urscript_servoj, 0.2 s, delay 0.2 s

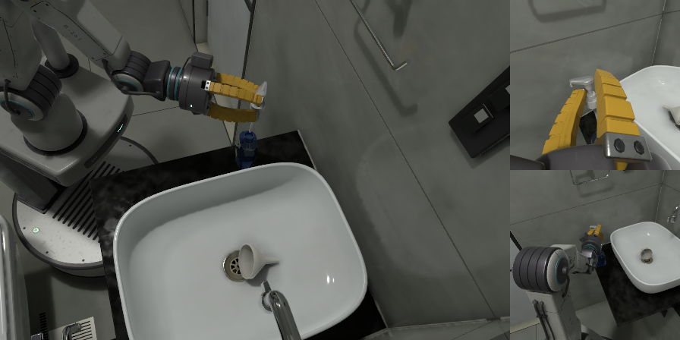R joints -16 7 139 -54 -5, 536 139 1053, 96 28 -3, 28 -96 8, 29. Torso joints 331. Camera 646 -272 1611, -9 45 -89, 89 43 13
servoj([-0.2821, 0.1181, 2.4201, -0.9350, -0.0830])
rq_move(182)
set_torso([0.331])

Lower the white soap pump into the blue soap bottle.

servoj([-0.2823, 0.1255, 2.4227, -0.9448, -0.0831])
rq_move(195)
set_torso([0.290])
